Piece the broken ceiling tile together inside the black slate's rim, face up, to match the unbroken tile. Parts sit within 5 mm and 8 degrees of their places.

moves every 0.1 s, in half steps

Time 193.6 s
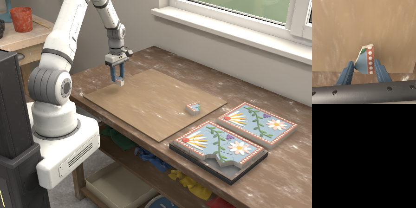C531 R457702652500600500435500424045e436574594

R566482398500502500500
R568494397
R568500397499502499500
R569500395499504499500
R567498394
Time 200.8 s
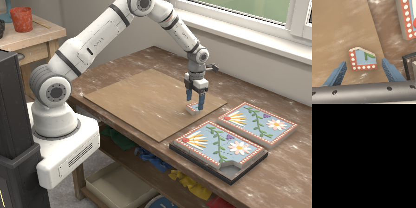C531 R541708603500600500546500411080e482586568

R500516503
R500518503
R501514501
R500510500
R500506500500500500472
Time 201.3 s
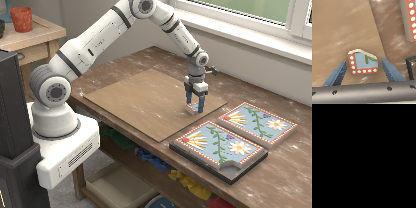C531 R541712603500600500546500411080e484588569

hold
hold
hold
hold
hold
R500498500
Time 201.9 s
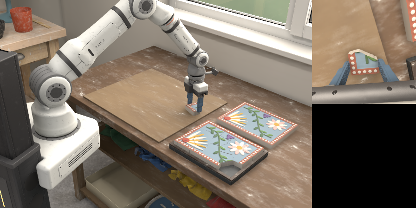C531 R541712603500600500546500411063e484589569

R500486500
R501472499
R501456493501496501500
R503450479501490501500
R512456441500470500500
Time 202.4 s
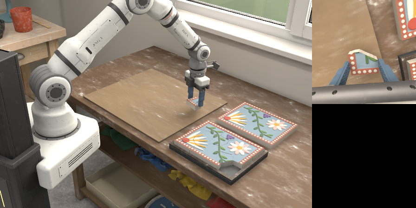C531 R542703600500600500552500414063e481584567

R518468404500452500500
R523482384500442500500
R523492381499438499500
R523500381499438499500
R526500381500438500500
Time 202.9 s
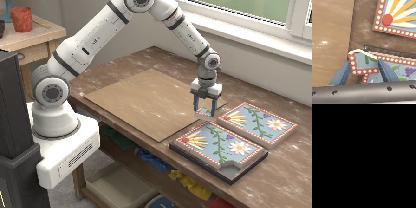C531 R548700569500600501589500454063e483577551

R524500380500438500500
R524498380499436499500
R523498381499436499500
R523500381499438499500
R524500380499438499500
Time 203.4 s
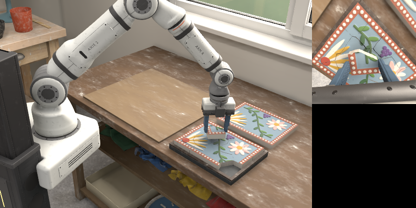C531 R554700537500600501600500510063e486577534

R526500381499438499500
R526500381497438500500
R523502384499438501500
R520506400500446500500
R516510418500456500500
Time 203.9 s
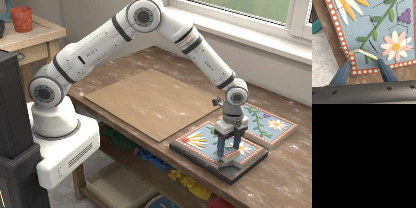C531 R559701510499600501583500556063e490581518

R512514444499470499500
R506516466499482499500
R502508486
R501502496500498500500
R500500500
